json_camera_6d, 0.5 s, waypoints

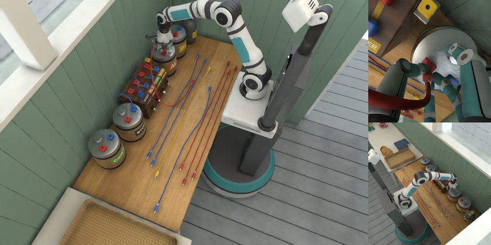R -126 -463 1635, -8 46 88, 59 -69 41, 10, tips 0 -17 145, 51 -17 153, 6 8 146, -6 9 146, -52 -17 152. Base. Camera 1395, 0 -51 -86
{"arm": {"position": [-0.126, -0.463, 1.635], "rotation": [-0.803, -0.555, 0.217, 0.591, -0.693, 0.413], "gripper": 0.010, "thumb": [0.000, -0.017, 0.145], "index": [0.051, -0.017, 0.153], "middle": [0.006, 0.008, 0.146], "ring": [-0.006, 0.009, 0.146], "little": [-0.052, -0.017, 0.152]}, "base": [0.000, 0.000, 0.000]}

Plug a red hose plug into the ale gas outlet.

{"arm": {"position": [-0.127, -0.474, 1.617], "rotation": [-0.803, -0.555, 0.218, 0.591, -0.692, 0.415], "gripper": 0.007, "thumb": [0.000, 0.008, 0.128], "index": [0.045, -0.015, 0.151], "middle": [-0.008, -0.011, 0.129], "ring": [0.008, -0.010, 0.129], "little": [-0.044, -0.014, 0.150]}, "base": [0.000, 0.000, 0.000]}
